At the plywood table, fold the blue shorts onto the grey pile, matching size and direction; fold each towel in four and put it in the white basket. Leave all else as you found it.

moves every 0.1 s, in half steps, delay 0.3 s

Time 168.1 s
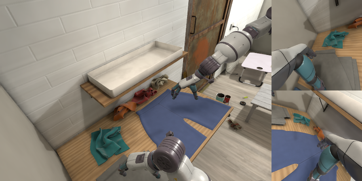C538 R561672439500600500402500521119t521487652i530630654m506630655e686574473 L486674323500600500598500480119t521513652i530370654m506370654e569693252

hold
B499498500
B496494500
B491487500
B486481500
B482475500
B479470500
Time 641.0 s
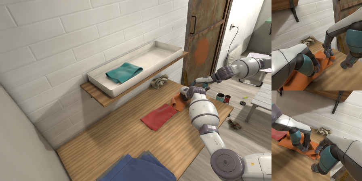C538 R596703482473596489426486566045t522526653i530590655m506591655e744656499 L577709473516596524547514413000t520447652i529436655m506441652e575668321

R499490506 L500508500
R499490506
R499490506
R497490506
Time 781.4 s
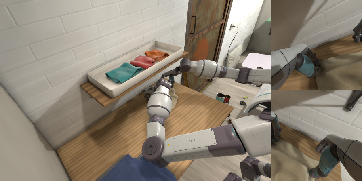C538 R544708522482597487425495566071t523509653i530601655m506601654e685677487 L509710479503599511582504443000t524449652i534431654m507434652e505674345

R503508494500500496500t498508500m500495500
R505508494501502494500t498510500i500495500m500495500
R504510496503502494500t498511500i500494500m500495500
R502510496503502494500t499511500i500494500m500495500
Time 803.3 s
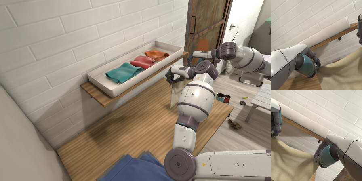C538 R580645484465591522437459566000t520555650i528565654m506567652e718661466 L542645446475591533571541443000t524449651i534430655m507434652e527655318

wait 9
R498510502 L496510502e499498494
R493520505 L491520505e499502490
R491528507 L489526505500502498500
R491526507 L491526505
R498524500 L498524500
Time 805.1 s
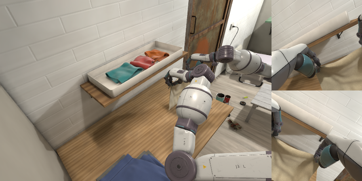C538 R579651486465591522437459566000t520555650i528565654m506567652e719663464 L541651447476591534571540443000t524449651i534430655m507434652e527657316

R516522484498500498500 L514520483498500498500
R518522482498500498500e520506498 L518520482498500498500
R520520482498500498500 L520520480498500498500
R520520480498500498500 L520522480498500498500e498502484
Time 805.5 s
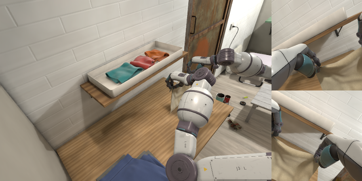C538 R581656483466592521437461567000t520555650i528565654m506567652e721666463 L543656445477592533572539442000t524449652i534430655m507434652e528659314

R518524478496500498500 L520524480496500498500
R518524478 L518524478
R520524480498500498500 L518524478498500498500
R522524480498500496500 L520522478498500496500
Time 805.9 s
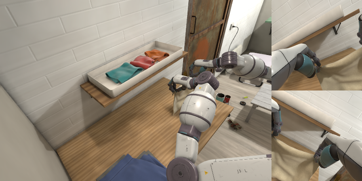C538 R585660479467592520436462567000t520555650i528565654m506567652e725668462 L547660441478592532572537442000t524449652i534430655m507434652e528660311

R520522478496500496500 L520524478496500496500
R521526476 L522528478
R521530476496500498500e523510494 L520530478496500498500
R520530478 L520530478t502472487
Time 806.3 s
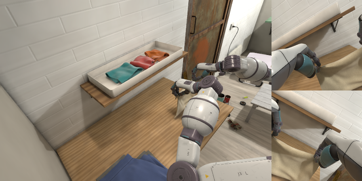C538 R589665475468593519436464568000t520555650i528565654m506567652e729671461 L551665436480593531573535441000t524449652i534430655m507434652e528662307

R520530478498500498500 L522528478498500498500
R521530476496500496500 L522530478498500498500e502506484
R522530478 L521530476496500498500
R523532476496500498500 L521534476496500496500
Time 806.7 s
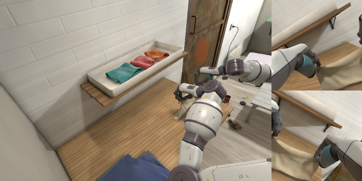C538 R593671470470594517436467569000t520555650i528565654m506567652e733673460 L555671431481594529574533441000t524449652i534430655m507434652e529665304

R525538474496500496500 L523536476496500496500
R525538474496500496500 L525538474496500496500
R523536476496500496500 L523534476
R514522485 L514524485498500498500
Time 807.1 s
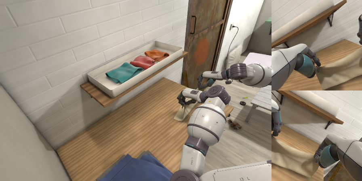C538 R598678465471595515435469570000t520555650i528565654m506567652e738677457 L560677426483595527574530440000t524449652i534430655m507434652e530666301

L505508494
hold
L500500500
hold
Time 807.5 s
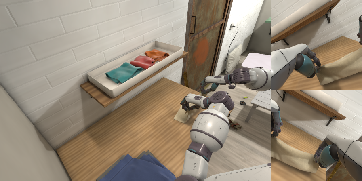C538 R603684460474596513434472570000t520555650i528565654m506567652e742680455 L564684422485595526575528440000t524449652i534431654m507434652e531669297

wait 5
Li495522491
hold
hold
Lt503471487i497522490m500507497
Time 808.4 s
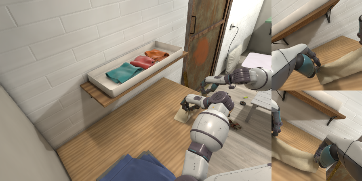C538 R603684461474596513434473570000t520555650i528565654m506567652e742680455 L564684422485596526575528440000t524449652i534431654m507434652e531669297

hold
Li499523490
hold
hold
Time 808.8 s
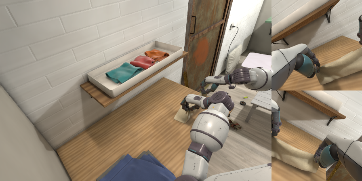C538 R603684461474596513434473570000t520555650i528565654m506567652e742680455 L564684422485596526575528440000t521449652i530431655m506434652e531669297

hold
R498502500 L500502500
R492504503500498502500e502494502 L502508496500498500500
R485506508500494502500e498494504 L503516494498496500500
R483508512500494500500e494496503 L503522492498494500500
R480510514500494500500 L503522494500494500500
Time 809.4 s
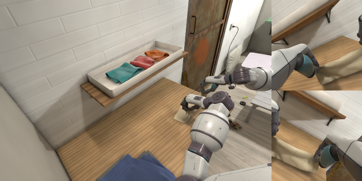C538 R602685461474596513434473570000t520555650i528565654m506567652e741680455 L564685422485596526575528440000t520449652i526431655m506435652e531669297

R478510516 L498518500500496502500
R476512516500496502500 L491516505500496502500
R476514516502494502500 L487514509500494502500e500500504
R476514518502494502500 L485512508e500500504
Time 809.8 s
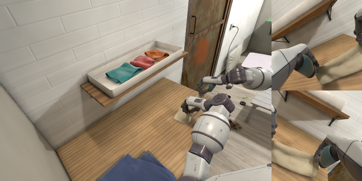C538 R598686463473596512431472567000t520555650i528565654m506567652e740679456 L565689420485596525577527443000t520449652i526431655m506435652e532671297

R476514518502496502500 L485512508502496502500e502502502
R474516517502496502500 L485514508502494500500
R472518519502494502500 L483514512502494502500
R471526523502492502500 L478516518502496502500
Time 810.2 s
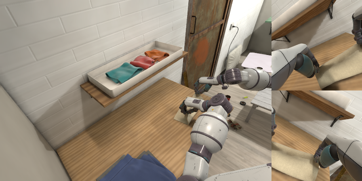C538 R593689467472595511429471565000t520555650i528565654m506567652e738679456 L562692422483596524579528445000t520449652i526431655m506435652e533672298

R469526525502492502500 L476518522502496502500
R469526523502494502500 L476516520502494502500
R474524519502496502500 L480516514
R480522516502496504500 L485514510502498502500
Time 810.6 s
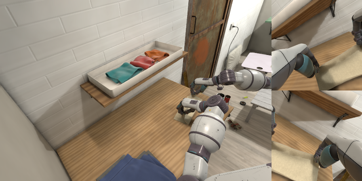C538 R587694471470595511427470561000t520555650i528565654m506567652e735680455 L558695425481595525580530448000t520449652i526431655m506435652e533673298

R485520512e496502498 L485512508502498502500
R487520511502498502500 L487510509502498502500
R489512507 L491506507
hold
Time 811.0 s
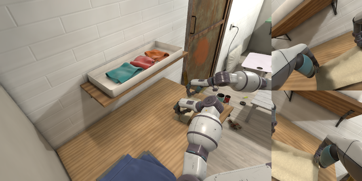C538 R582699475469594511425468558000t520555650i528565654m506567652e732682455 L554698428479595525581531450000t520449652i526431655m506435652e534675299

R500500500
hold
hold
hold
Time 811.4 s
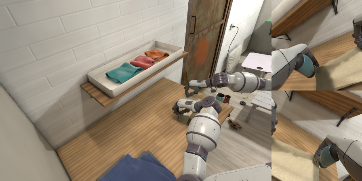C538 R580701476468594511425468558000t520555650i528565654m506567652e731682454 L553699429478594525581532451000t520449652i526431655m506435652e535675300

R509488495 L507492493
R517474488 L515482488500502498500
R524466482498502498500 L522476484498502498500e492488499
R522468482 L522476484498502498500
R522470484498502498500 L520478486498502498500
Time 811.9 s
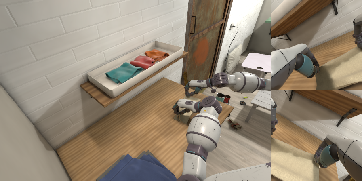C538 R581700476468594511425468558000t520555650i528565654m506567652e732682454 L553699429478594525581532451000t520449652i526431655m506435652e535675300

R522472486496502498500 L520478486498504498500
R524474484496502496500 L524480484498504498500
R526478479 L524484482496502496500
R527482477496500496500e515484510 L524486480496502496500
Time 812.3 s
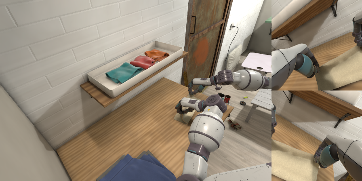C538 R586694472469594511425469559000t520555650i528565654m506567652e734680456 L557694425480595525581531450000t520449652i526431655m506435652e534673299

R528484479496502496500 L524486482496504496500
R528480481496502496500 L526484483496504496500
R526484479497502494500 L526486481496504496500e496492502
R528490479497502494500 L528494481496504496500e496494498
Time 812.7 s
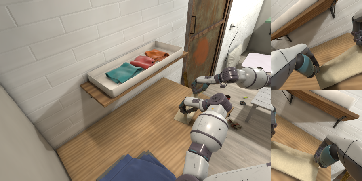C538 R591689468471595509425472560000t520555650i528565654m506567652e737678457 L562690422483596524580528447000t520449652i526431655m506435652e533673299

R531500477495502493500 L526506479495504493500e501498494
R533506477495502493500 L528510479495504493500e503504494
R531508477495502493500 L526510481495504493500e503504494
R524512480495500493500 L522516484495502493500e502506496
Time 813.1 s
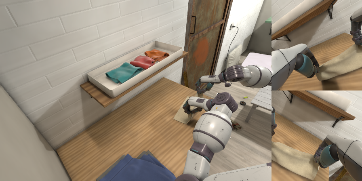C538 R597686464475596508426476562000t520555650i528565654m506567652e740676458 L568688418486596522580524444000t520449652i526431655m506435652e533672299

R518518486495500493500 L517518488495502493500
R515522488495500493500 L517522488495500493500
R515520490494500495500 L515520490496500496500
R511512495496500496500 L509514493
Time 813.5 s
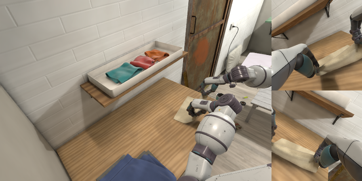C538 R604687459479598504425481564000t520555650i528565654m506567652e744676457 L574690414491598520579519442000t520449652i526431655m506435652e533673297

R504504498498500498500 L502504498498500498500
hold
hold
hold
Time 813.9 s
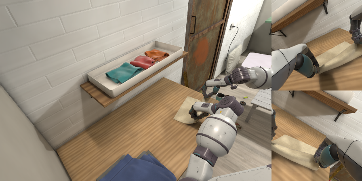C538 R607691457482598501425485564000t520555650i528565654m506567652e746676457 L577694411494598517579515441000t520449652i526431655m506435652e534675296

R500500500
R498504500 L500510500
R496512500498500498500 L500526500496500496500
R491514505 L494528503t505470486
R483508512 L485516508
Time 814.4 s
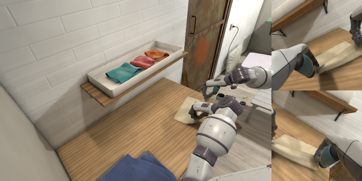C538 R607691457482598501425486564000t520555650i528565654m506567652e746676457 L577694411495598517580514441000t520449652i526431655m506435652e534674297

R478500518 L480504514500498500500
R476496518502500502500 L478500516
R472498519504500504500 L476500520502496502500e496494504
R467504525505500507500 L472500521505496507500e496494504
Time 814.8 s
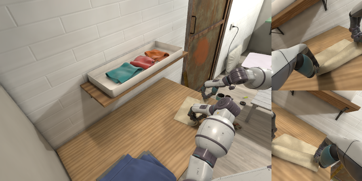C538 R605693458483599500425487564000t520555650i528565654m506567652e744677457 L575698412497599515580512441000t520449652i526431655m506435652e535675295

R465508529505498507500 L469500523507496509500e498496504
R465510529505498507500 L467500525505496509500
R463508528507498509500 L467500525505494509500
R467514527507498509500e488506497 L472502521507494509500
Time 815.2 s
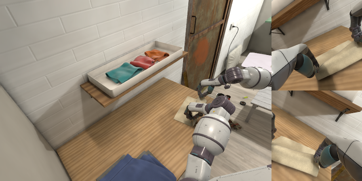C538 R599693462481598502425484564000t520555650i528565654m506567652e739677457 L570698416495599516581514443000t520449652i526431655m506435652e534674296

R469516525507498509500 L474506519507496509500
R469514525507498509500 L474506519507496511500
R472518521505498509500 L476508518507496511500
R476518520505498507500 L478510516507496509500
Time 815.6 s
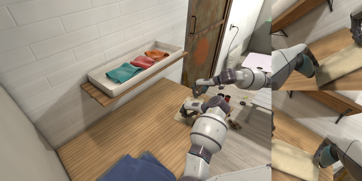C538 R591695468477597506425478562000t520555650i528565654m506567652e736679456 L563698421488597520582521447000t520449652i526431655m506435652e534675298

R480520516505498507500 L480512514505498507500
R480520514505496507500 L481512512503498506500
R485518510503498506500 L485508508504498504500
L493504505
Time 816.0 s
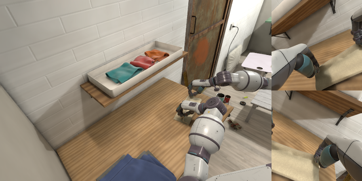C538 R585699473472595509425472560000t520555650i528565654m506567652e733681455 L558700425481595524582529450000t520449652i526431655m506435652e535676298

R498502500502500502500 Lm501507497
hold
hold
hold
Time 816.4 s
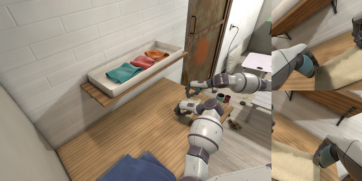C538 R582702475468594511425468558000t520555650i528565654m506567652e732683454 L555702427478594525581532452000t520449652i526431654m506435652e536677298

R495504506502500502500 L494502503502500504500
R489508509504500504500 L487502509503500506500e500496504
R487510511506500505500 L485504510503498506500e498496504
R487508511506500505500t505524489 L485504510503500506500t505470487
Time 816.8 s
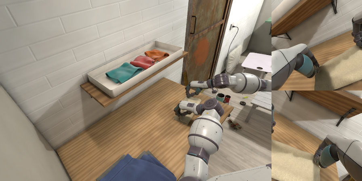C538 R582702475467594512425467558000t520555650i528565654m506567652e733684453 L555702427478594526581533452000t520449652i526431654m506435653e536677298

R491508509t504516494i501486494m501496499 L491504509t504479491i503517493m501503498
R495504506t503502500i501496498m500500501 Lt502493497i503508497m500499500
R496502504t502488503i502508501m500506502 L496500504t501507501i503497500m500492502
Rt501490503i501506501m500503502 Lt500505501i502499500m500496502
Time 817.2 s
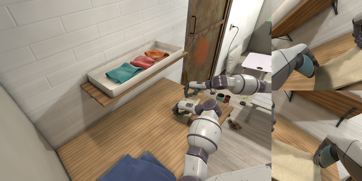C538 R579704477465592514426463557000t520555650i528565654m506567652e731685452 L552702429473592528580537452000t520449652i526431655m506435653e535677299

R496500502t501486502i501507501m501505501 L496502502t500508501i502495500m500492502
R496500502t500495501i500502501m500501501 L496502502t500504501i501497500m500498500
R494500503t500495500i500505500m500504500 L493502505t500505500i500495500m500495500
R491500507t500501500i500502500m500501500 L489502507t500501500i499499500m500499500
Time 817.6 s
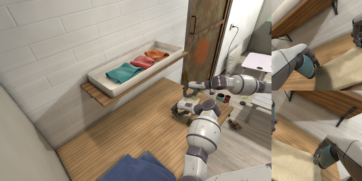C538 R578704478464592515426463557005t521546653i530571654m506572655e731686452 L551703430473592528580538452005t521454653i530430655m506429655e535677299

R487498511t500497500i500505500m500504500 L485500510t500504500i499496500m500496500
R484496514t500494500i500507500m500506500e485490508 L483496512t500506500i500494500m500494500
R485492512t500490500i500512500m500509500e487488509 L485492512t500510500i500490500m500491500
R487488511t500489500i500515500m500510500 L485490510t500511500i500489500m500489500
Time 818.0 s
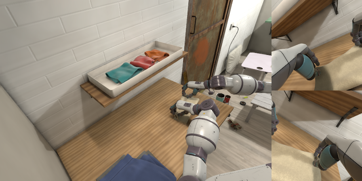C538 R577704479464592515426463557013t521541653i530574655m506575655e729685452 L549703431473592528580538452013t521459653i530425654m506425655e535677299

R489486509t500492500i500514500 L487486511
R489484509 L489486511
R493478507498502500500i500503500 L491478507m500499500
R498470504498504498500i500496500m500501499 L493472505498502498500
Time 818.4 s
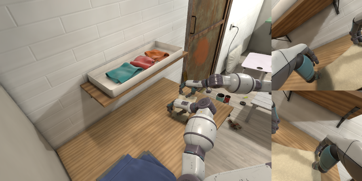C538 R573702482464592515426463557036t521531653i530588655m506586655e726683454 L546701434473592528580538452035t521470653i530414654m506414655e535676300

R500466502498504496500i500495500 L494466503498504496500e486476501
R498468502498504496500 L496468502498506496500
R498478502i500498500 L498480500
hold
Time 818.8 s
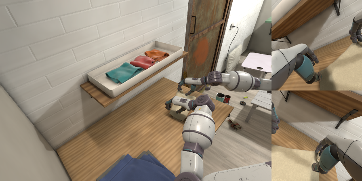C538 R572697483466593514427464558041t521528653i530591655m506588655e724681455 L544697435474593527580536451040t521472653i530412654m506412655e534674301

hold
hold
R497508508494500495500t500501500i500499500m500499500 L497508508495498491500t500499500i500501500m500501500
R492516515491498489500 L493514513492494485500
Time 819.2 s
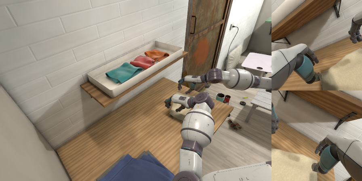C538 R572694483467593514427465559040t521528653i530588654m506588654e722679456 L544693435476593527579535449040t521472653i530412654m506412655e532671301

R488520521489496487500t501503499 L490518517490494483500t500496500
R488520521489494487500t501507499i500496500m500499500e476472514 L490520517490494483500t500499500m500501500
R488520517489494487500t500501500i500501500m500501500e475474511 L492518515490494483500t500498500i500501500
R488518517489496487500t500504500i500497500m500499500e473478509 L492518515490494483500t500501500m500501500
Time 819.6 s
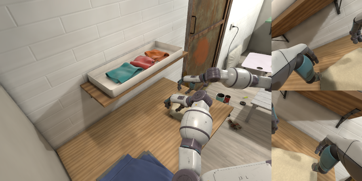C538 R571696485472595510425471560038t521529653i530587654m506588654e720678457 L543695437482596523582528450038t521471653i530413654m506412655e533672304

R490524515489496487500t500497500i500501500m500498500e469482507 L493522513490494483500
R490528515490496485500t500499500i500499500m500499500 L495526512490494481500
R489532513490496483500m500499500 L495528510490494481500
R489528511492496485500 L495526508492496481500
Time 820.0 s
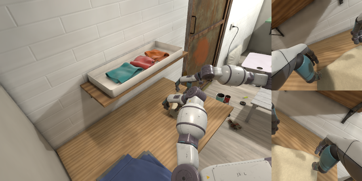C538 R569700488480598502421483559033t522533653i530586654m506587654e714673459 L542700440493599515587513452036t521470653i530414654m506413654e534673309

R493518507495498489500 L498516504495498489500
hold
L500500500500500500500
L500498500
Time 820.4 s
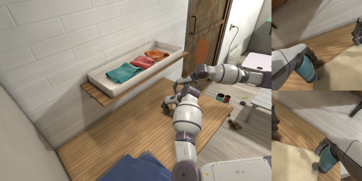C538 R568707491492599494418496557034t521531653i530585654m506586654e707670460 L541705441506599509589498455036t521470653i530414654m506414654e535674314

R500502500 L500502500
R498510500 L500510500497500494500
R498516500 L498516502493500487500
R500518500 L496512502493500487500
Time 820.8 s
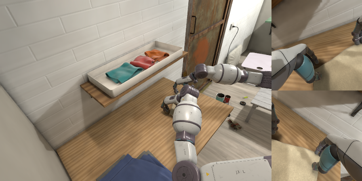C538 R568707491492600494418497557034t521531653i530585654m506586654e706669460 L542705441507599508589498455036t521470653i530414654m506414654e535675314

R500518500 L498508502495500489500
R500516498 L498504500497500494500
R500514500m500500501
R500512500 L498504502
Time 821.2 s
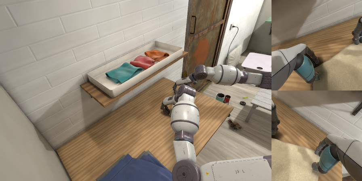C538 R567709491492600494418497557034t521531653i530585654m506586654e706670459 L541708441515599504589489455036t521470653i530414654m506414654e536675315

R500510500t500504500i500497500m500499500 L500504502t500499500i500501500m500502500
Rt501512498i500492498m500496499 L502504500t500498500m500501500
Rt502521495i500486497m500493498 L502504500t501491498i500505499m500503499
Rt503528491i499482495m500490497 L502504500t500498500i500502500m500503500
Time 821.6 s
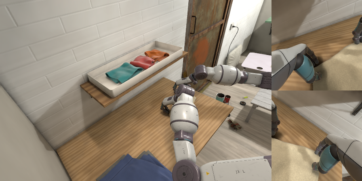C538 R568709491493600494418497557034t521531653i530585654m506585654e706670459 L541708441516599504589487456036t521470653i530414654m506414654e536675315

Rt502523492i499485496m500491498 L502502500t500498500m500501500
Rt501514495m500493499 L504500498t501489498i500506499m500504499
R500506500t501511496i500490497 L504502498t502475493i500516496m500508497
R500508500t501510497m500497500 L504504498t503469489i500520493m500511496
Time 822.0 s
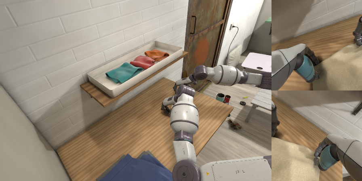C538 R567710491492600494418497557003t523551648i529572652m506577652e706671459 L542709441516599504589487456029t522466653i529417654m506417654e536675315

Rt501509497i500490497m500497500 Li500516495m500510497
Rt501508498i500491498 L502504500t502484493i500512496
R500510500t501511497i500489497m500496500 L502504500t502484494m500504500
Rt501513496i500487496m501495499 L504504498t502483493i499514495m500504500
